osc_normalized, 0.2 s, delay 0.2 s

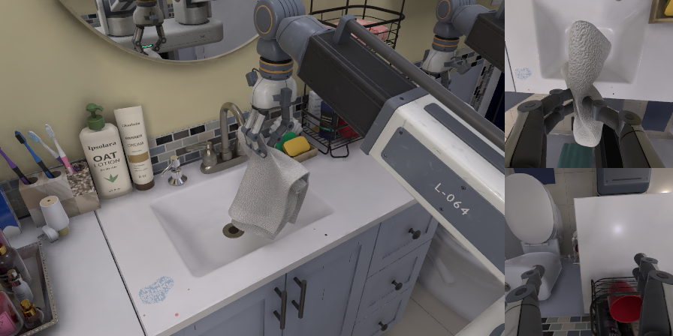R 609 -341 180, 0 0 -100, 0 100 0, 126, tips 0 -75 146, 12 74 147, -12 74 147. L 580 214 238, 1 4 -100, 0 -100 -4, 6, tips 0 -1 141, 12 -24 145, -12 -24 145. Camera 60 578 630, 70 -43 -58, -53 -85 -1

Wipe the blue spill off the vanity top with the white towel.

[0.000, 0.000, 0.000, 0.000, 0.000, 0.000, -1.00, 0.000, 0.000, 0.000, 0.000, 0.000, 0.000, 0.000, 0.000, 0.000, -0.009, 0.291, -0.046, 0.039, 0.004, 0.000, 1.00, 0.000, 0.000, 0.000, 0.000, 0.000, 0.000, 0.000, 0.006, 0.000]
